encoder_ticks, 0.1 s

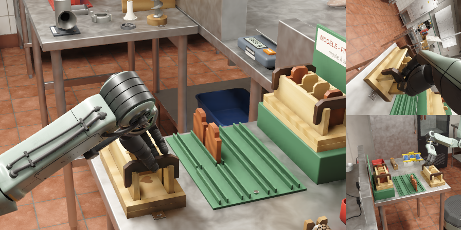R joints -2 2 115 40 -90 -89, 534 148 101, 43 6 -90, -4 100 5, 7, tips 20 43 148, 28 68 151, 5 69 150, -16 63 146. Torso joints 765. Base. Camera 237 -780 694, 31 84 -45, 94 -35 0
2030,2074,3352,2504,1022,1040,7,20,43,148,28,68,151,5,69,150,-16,63,146,765,0,0,2048

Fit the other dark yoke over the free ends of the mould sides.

2030,2071,3347,2503,1029,1035,0,21,58,143,27,58,147,5,66,148,-16,60,145,765,0,0,2048
